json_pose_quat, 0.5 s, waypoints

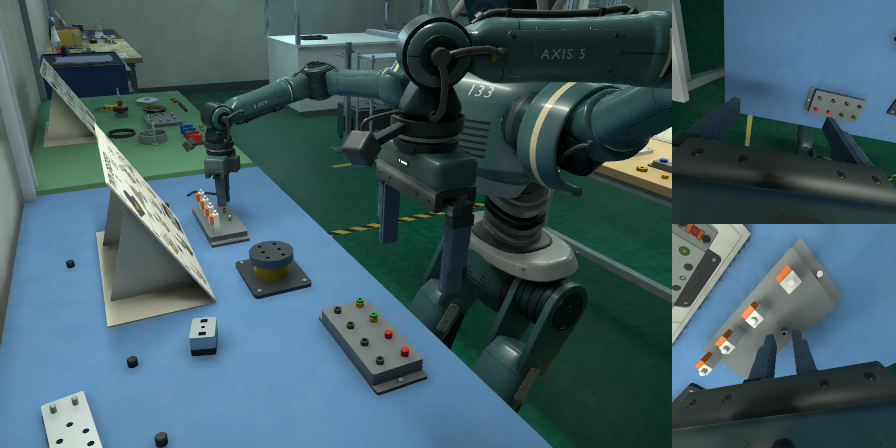R 469 -446 58, 1 0 -100, -50 -87 -1, 22. L 440 370 291, 0 0 -100, 0 -100 0, 110. Base. Camera 731 790 556, -38 -82 -42, -91 42 1
{"right": {"position": [0.469, -0.446, 0.058], "rotation": [0.003, -0.966, 0.259, -0.004], "gripper": 0.022}, "left": {"position": [0.440, 0.370, 0.291], "rotation": [0.000, -1.000, -0.001, 0.000], "gripper": 0.110}, "base": [0.000, 0.000, 0.000]}

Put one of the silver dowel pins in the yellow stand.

{"right": {"position": [0.469, -0.447, 0.036]}, "left": {"position": [0.441, 0.370, 0.291]}}
